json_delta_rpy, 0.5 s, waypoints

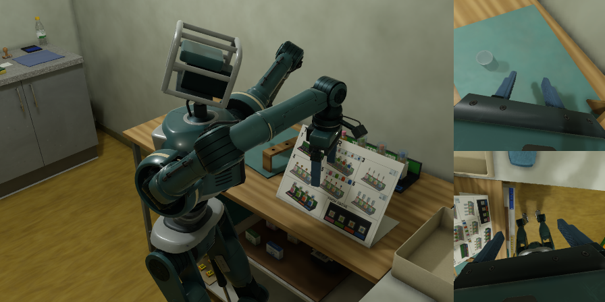R 414 -50 446, 0 0 -100, 0 -100 0, 110. L -94 709 112, -24 59 -77, 92 39 0, 52. Base. Camera 691 -1011 1073, -43 75 -50, 88 48 -4

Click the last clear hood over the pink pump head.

{"right": {"position": {"x": -0.1, "y": 0.1, "z": 0.1}}, "left": {"position": {"x": -96.3, "y": -29.6, "z": -19.4}, "rotation": {"roll": 0.2, "pitch": 0.2, "yaw": 15.4}}, "base": {"forward": 0.2, "left": -0.1, "turn_left": 0.0}}
